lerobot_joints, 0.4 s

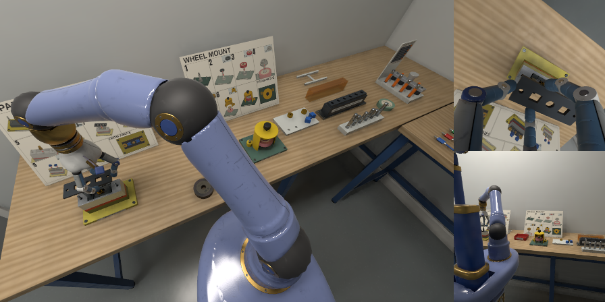R joints -34 36 29 77 -14 72 -38, 373 425 147, -5 1 -100, -19 98 2, 50, tips 0 -31 146, 30 18 146, -29 18 147. Torso joints 531. Base. Head -14 54. Camera 11 134 666, 57 -14 -81, -24 -97 0
{"j1.pos": -34.5, "j2.pos": 35.9, "j3.pos": 28.6, "j4.pos": 76.5, "j5.pos": -14.4, "j6.pos": 72.4, "j7.pos": -37.9, "grip.pos": 35, "thumb_x.pos": 0.0, "thumb_y.pos": -30.9, "thumb_z.pos": 146.2, "index_x.pos": 29.7, "index_y.pos": 18.0, "index_z.pos": 146.0, "middle_x.pos": -28.8, "middle_y.pos": 18.1, "middle_z.pos": 146.5, "t1.pos": 531.4, "forward.pos": 0.0, "left.pos": 0.0, "turn_left.pos": 0.0, "pan.pos": -14.1, "tilt.pos": 54.0}

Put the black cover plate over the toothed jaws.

{"j1.pos": -34.7, "j2.pos": 36.1, "j3.pos": 28.3, "j4.pos": 76.9, "j5.pos": -14.7, "j6.pos": 71.8, "j7.pos": -37.4, "grip.pos": 25, "thumb_x.pos": 0.0, "thumb_y.pos": -25.0, "thumb_z.pos": 144.7, "index_x.pos": 12.7, "index_y.pos": 12.5, "index_z.pos": 140.1, "middle_x.pos": -11.9, "middle_y.pos": 13.6, "middle_z.pos": 141.5, "t1.pos": 531.4, "forward.pos": 0.0, "left.pos": 0.0, "turn_left.pos": 0.0, "pan.pos": -14.0, "tilt.pos": 54.0}
